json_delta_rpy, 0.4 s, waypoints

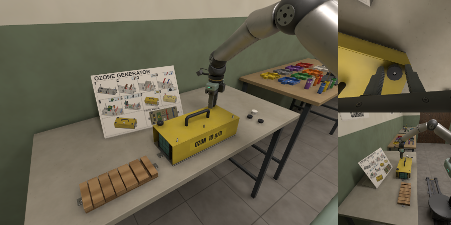R 666 -104 115, 0 0 -100, 40 -92 0, 38. Base. Camera 129 468 511, 74 -44 -51, -52 -85 -1

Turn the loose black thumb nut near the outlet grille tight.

{"arm": {"position": {"x": -0.2, "y": 0.1, "z": -0.2}, "rotation": {"roll": 0.0, "pitch": 0.0, "yaw": 7.0}}, "base": {"forward": 0.0, "left": -0.1, "turn_left": 0.0}}
